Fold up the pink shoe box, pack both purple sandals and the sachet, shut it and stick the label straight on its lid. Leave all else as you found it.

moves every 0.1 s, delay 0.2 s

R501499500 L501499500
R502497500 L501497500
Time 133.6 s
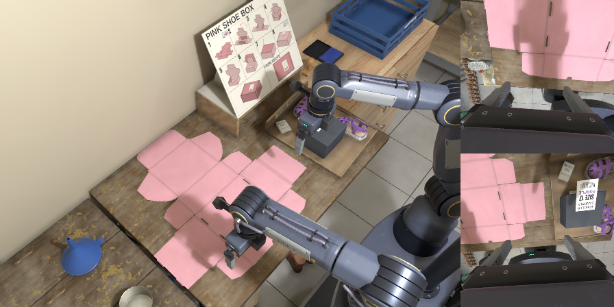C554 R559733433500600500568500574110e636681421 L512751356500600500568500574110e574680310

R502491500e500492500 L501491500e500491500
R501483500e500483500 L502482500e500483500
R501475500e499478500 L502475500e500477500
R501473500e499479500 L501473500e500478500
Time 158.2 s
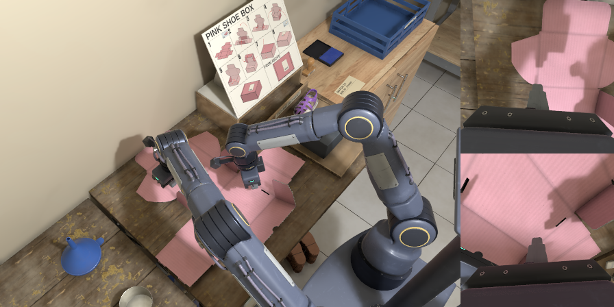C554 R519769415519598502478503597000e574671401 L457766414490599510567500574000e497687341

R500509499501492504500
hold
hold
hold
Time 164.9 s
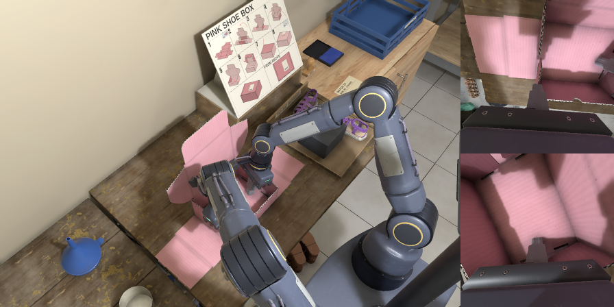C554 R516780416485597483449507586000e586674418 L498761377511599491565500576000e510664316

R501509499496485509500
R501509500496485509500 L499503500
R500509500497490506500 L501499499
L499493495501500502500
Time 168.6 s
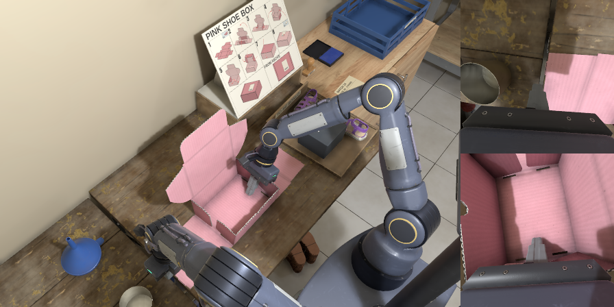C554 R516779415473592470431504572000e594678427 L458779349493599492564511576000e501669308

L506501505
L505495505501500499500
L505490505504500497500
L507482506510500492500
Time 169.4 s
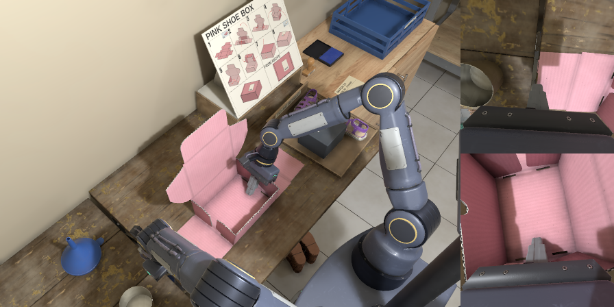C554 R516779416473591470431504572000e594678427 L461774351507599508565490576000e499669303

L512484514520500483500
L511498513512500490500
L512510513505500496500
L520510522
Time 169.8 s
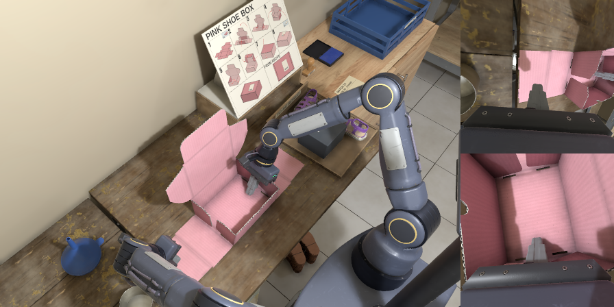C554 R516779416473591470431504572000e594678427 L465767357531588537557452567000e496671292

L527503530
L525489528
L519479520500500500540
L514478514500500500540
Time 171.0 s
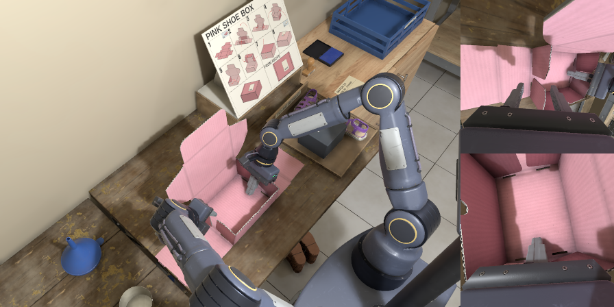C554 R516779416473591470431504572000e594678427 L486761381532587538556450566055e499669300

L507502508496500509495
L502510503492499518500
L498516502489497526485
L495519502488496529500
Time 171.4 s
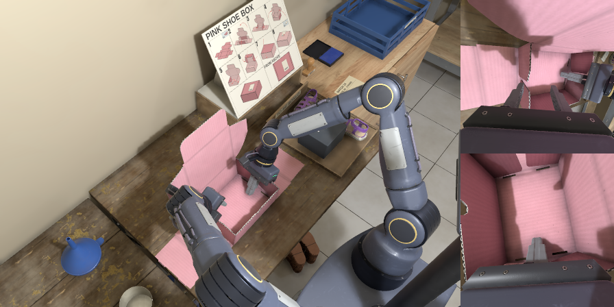C554 R516779416473592470431504572000e594678427 L492760388526590536560456567055e501667304

L492520502489496526500
L493513501493497517500
hold
hold
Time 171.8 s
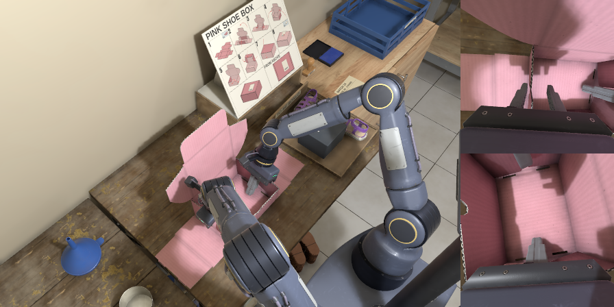C554 R516779416473591470431504572000e594678427 L489768389490597521566491574040e512663316

L500500499
L500496498499500500500
L499476490
L495458480498500499500
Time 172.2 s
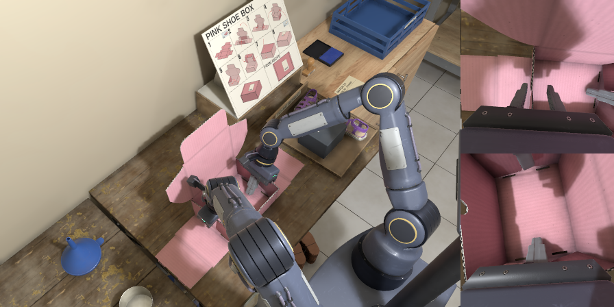C554 R516779416473591470431504572000e594678427 L489768389487597520566493575040e514663318

L480464467494500497500
L464483457490500496460
L455502452489499496500
L455512452489499497500
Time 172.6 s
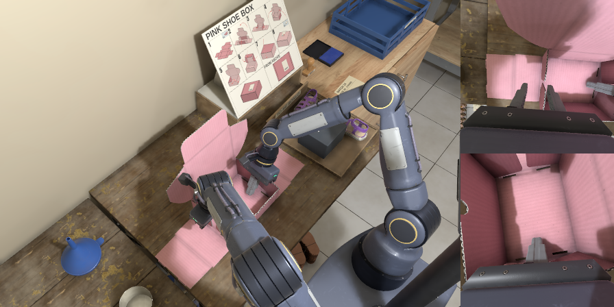C554 R516779416473591470431504572000e594678427 L483756379490598514566496575040e516660308

L456523453489499499500
L460529458490500500500
L466534464492500500500
L475536473494500501500
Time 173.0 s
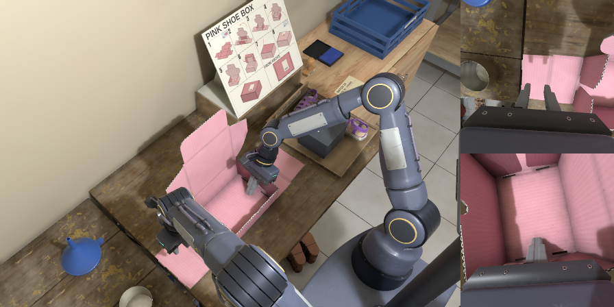C554 R516779416473591470431504572000e594678427 L465762360493600499565505576021e510662306

L487533485
L496528495
L501520500
L501513500
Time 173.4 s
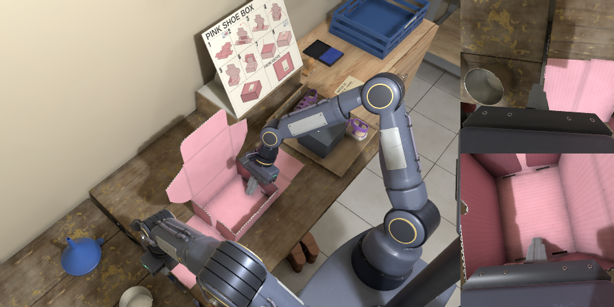C554 R516779416473591470431504572000e594678427 L456776350493599492565511575000e503668310

L501505500
hold
hold
hold
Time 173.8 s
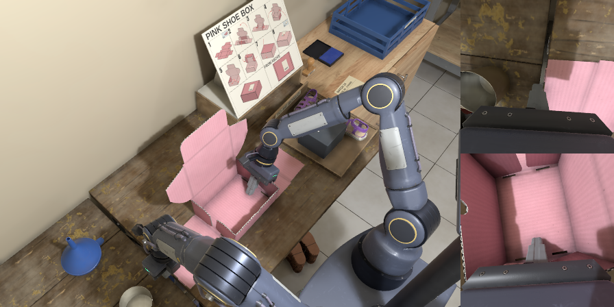C554 R516779416473591470431504572000e594678427 L456781350493599492565511575000e500670313

L501500501
L502500502
L504501504
L504501504
L504501503
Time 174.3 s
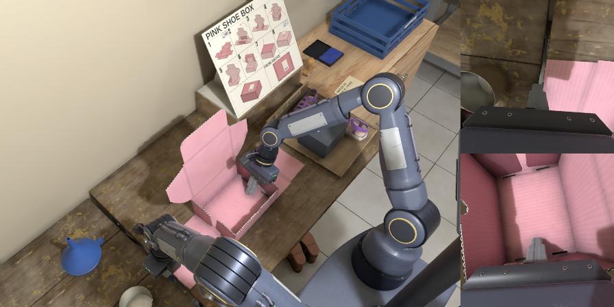C554 R516779416473591470431504572000e594678427 L457781351493599492565511575000e500670313

hold
L503497502501500498500
L503492502503500496500
L504484503510500491500
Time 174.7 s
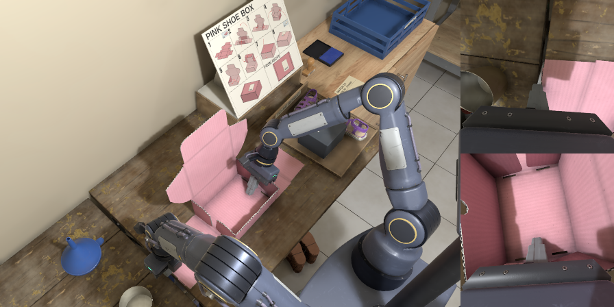C554 R516779416473591470431504572000e594678427 L457781351492599492565511575000e501670314

L506479506517500486500
L510476510522500482500
L511477512523500480500
L509485511516500486500
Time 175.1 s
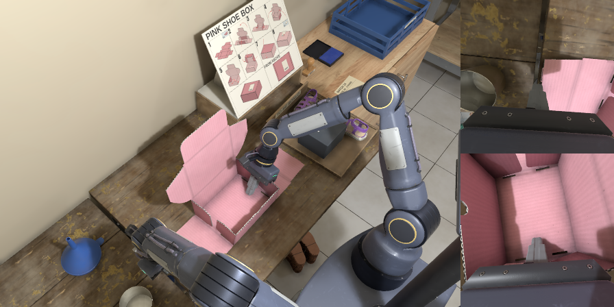C554 R516779416473591470431504572000e594678427 L458774352507599508564489576000e499669306

L506494507
hold
hold
L509495507508501493500
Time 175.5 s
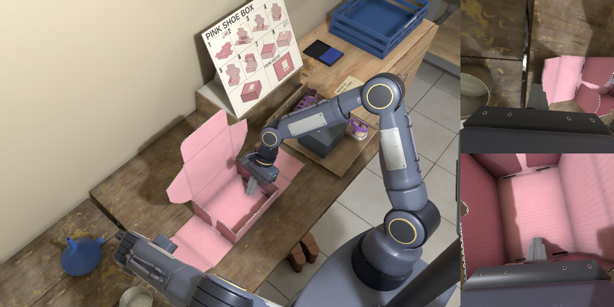C554 R516779415473591470431504572000e594678427 L460769355522594525561467572000e497670297

L515491511515501488500
L518500512512500490500
L520511513
L531514523
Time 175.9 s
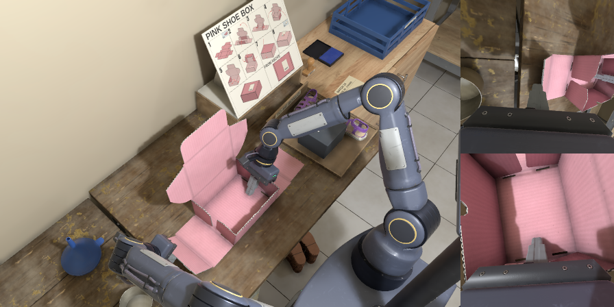C554 R516779415473591470431504572000e594678427 L462766357530588537557453567000e496671295

L533504530
L530490527
L526484523500501499540
L515479516500500500540
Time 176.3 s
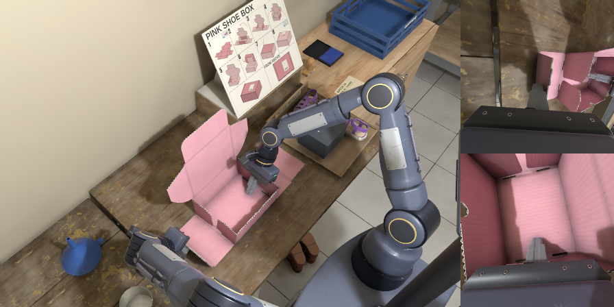C554 R516779416473591470431504572000e594678427 L472769366532587538556451566000e496671296

L513481514501500500540
L514486515501500500540
L516491517500501500540
L518496519500501500536
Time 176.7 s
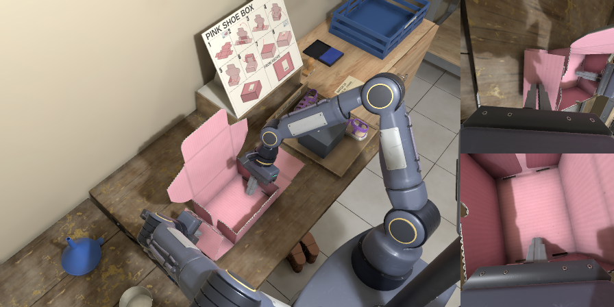C554 R516779416473591470431504572000e594678427 L479762373532587538556450566012e500668298

L520500522
L523498525502500498500
L524495526502500498500
L516497518500500503500
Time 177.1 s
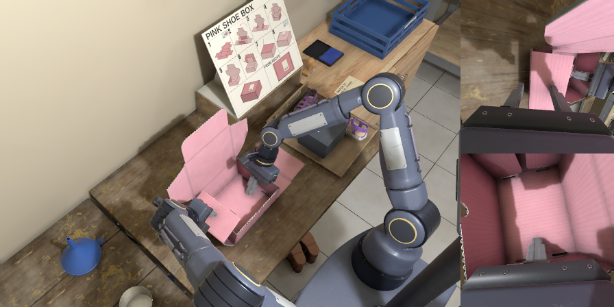C554 R516779416473591470431503572000e594678427 L486760381532587538557450565055e501668301

L508502509496500509495
L501510504492499518500
L497516502489497526485
L494520502488496528500
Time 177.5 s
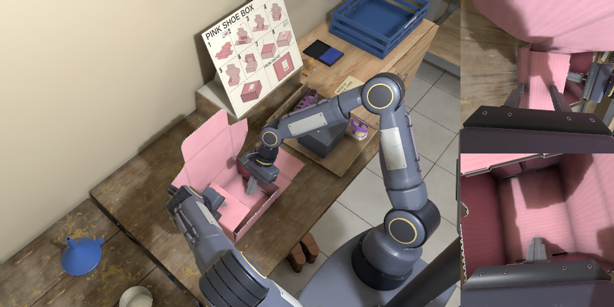C554 R516779416473591470431504572000e594678427 L492760388526590536560456567055e503667306

L492521502488496526500
L493514501493497517500
hold
hold
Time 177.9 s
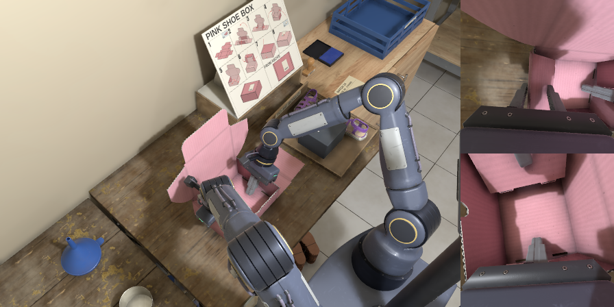C554 R516779416473591470431504572000e594678427 L489768389490597521566491574040e514663317

hold
hold
hold
L496511500499499506490
L492520501499497510480
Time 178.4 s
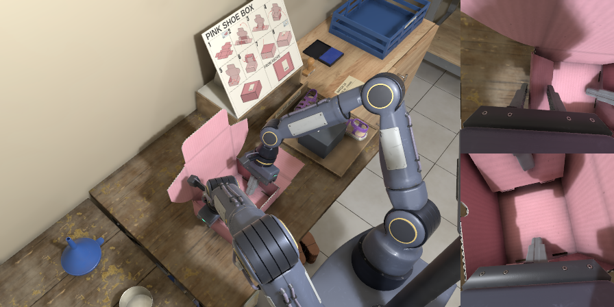C554 R516779416473591470431504572000e594678427 L489769389487597520566493575041e516662319

L492521500500498509500
L491516496501499505473
L493511495
R501506496499500499500 L495508496
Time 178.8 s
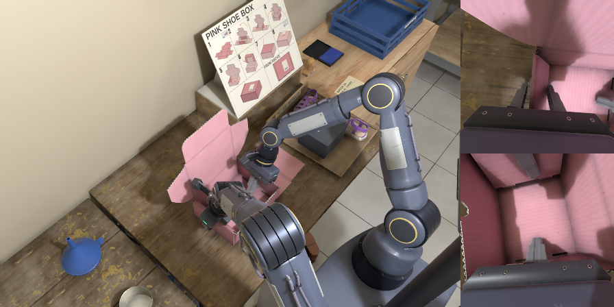C554 R516779416473591470431504572000e594678427 L487775390477595520565500576033e519663326

R501494496503499496500
R500479496507497493500
R499465497511496491500
R501461500512496491540
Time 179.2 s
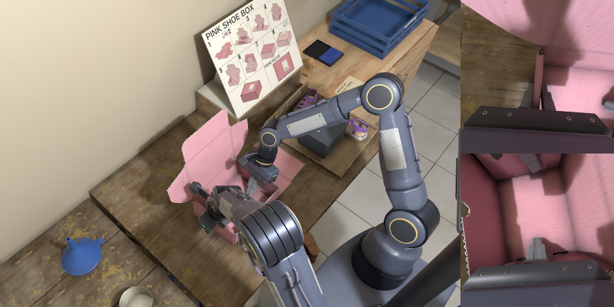C554 R516778415477593472430504571000e593677426 L485777389476595520565500576015e519664327

R503459504513496490540
R505460507513496490540 L501501499
R507467510511496491540
R509474512509497493540
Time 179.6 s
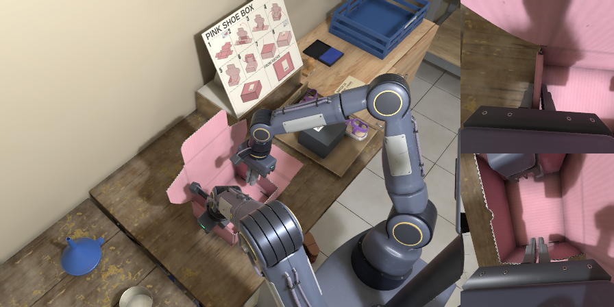C554 R517761416491599489426501568012e592670415 L485777389476595520564500576015e519664327

R511488513506498495540
R511500511503499498532
R508506508
R505504505
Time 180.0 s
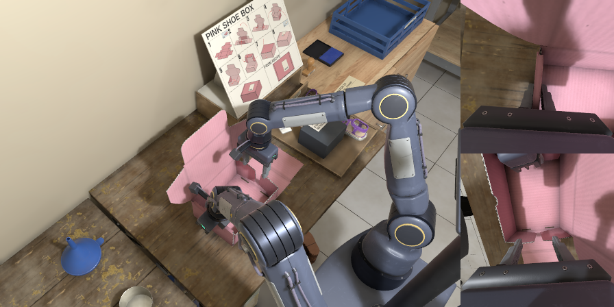C554 R520753421500600500424501565069e592666411 L485777389476595520564500576014e519664327

hold
hold
hold
hold
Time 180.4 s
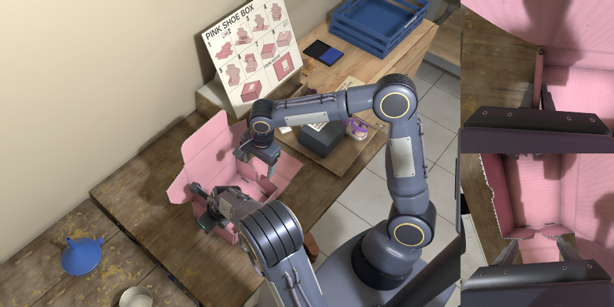C554 R522755423500600500424500565080e594666411 L485777389476595520564500576014e519664327

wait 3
R500509499500499500500e495501498
R500517499e492503500
R500517499
R501510500
R501504500
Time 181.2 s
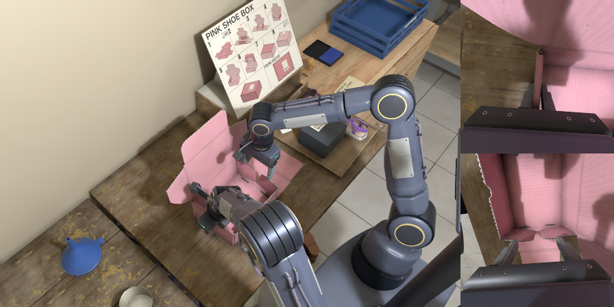C554 R522758423500600499423501564080e592667411 L485777389476595520564500576014e519664327

hold
hold
R501504499500500500492
hold
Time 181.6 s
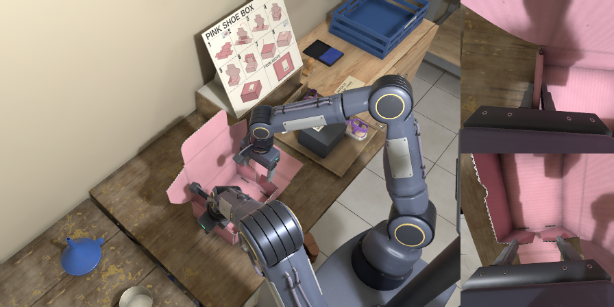C554 R522760423500600500423500564079e591667411 L485777389476595520564500576014e519664327

hold
hold
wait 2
R502504499500500499489
R502505499
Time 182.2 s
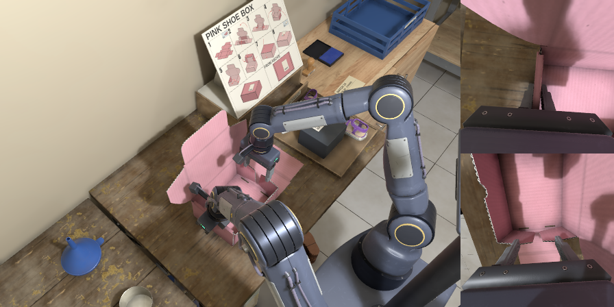C554 R521760423499600500423499564073e591667411 L485777389476595520564500576014e519664327

R502506498
R502507498
L500501499
R503507498 L499501498
